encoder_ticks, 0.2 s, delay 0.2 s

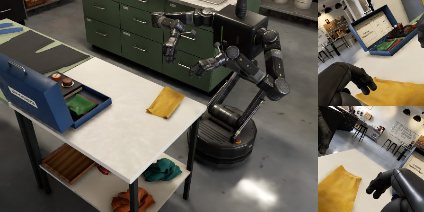R joints 83 57 -66 130 43 -60 61, 510 -116 142, 34 28 -90, 86 31 42, 54, tips 15 12 124, 24 81 125, 6 81 125, -10 40 66, -21 39 59. L joints 66 41 -48 128 37 -71 54, 519 68 137, 33 -33 -89, -86 28 -42, 44, tips 15 -18 124, 24 -76 126, 6 -77 125, -10 -40 66, -21 -39 60. Torso joints 180. Base. Camera 1690 938 1044, -57 -55 -61, -71 70 3
2989,2692,1301,3532,2542,1367,2737,54,15,12,124,24,81,125,6,81,125,-10,40,66,-21,39,59,2799,2513,1505,3499,2473,1237,2662,44,15,-18,124,24,-76,126,6,-77,125,-10,-40,66,-21,-39,60,180,0,0,2048

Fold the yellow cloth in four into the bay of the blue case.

2989,2691,1301,3532,2542,1366,2738,54,15,12,124,24,81,125,6,82,125,-10,40,66,-21,39,59,2799,2514,1506,3499,2474,1237,2662,44,15,-18,124,24,-76,126,7,-77,125,-10,-40,66,-21,-39,60,180,3,-67,2114
